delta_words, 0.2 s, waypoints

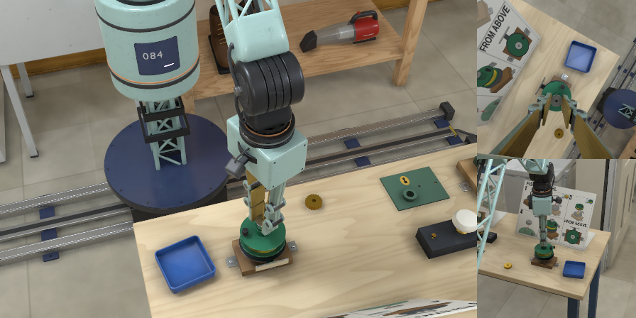R 38 914 667, 0 100 0, -60 0 80, 29. Camera 1052, -1 75 67, 100 1 0

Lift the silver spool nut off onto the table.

R up 2 ccw 19 close 8
